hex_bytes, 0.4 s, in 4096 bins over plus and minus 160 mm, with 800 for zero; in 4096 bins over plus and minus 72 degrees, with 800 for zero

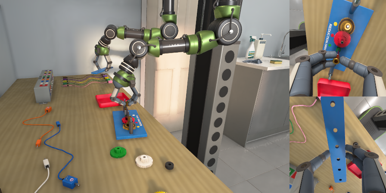R -263 229 1167, 2 100 0, 96 -2 -28, 33, tips 0 -26 145, 12 25 146, -12 25 146. L -70 295 716, 8 100 3, -90 8 -42, 5, tips 0 12 129, 12 -11 130, -12 -10 130. Base. Camera 374, 1 33 94, 100 -2 0

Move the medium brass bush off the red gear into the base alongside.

800800800800800800DAB8008008008008008008008008007FF80281681F81B801FFF800800800800800800800800800800800800
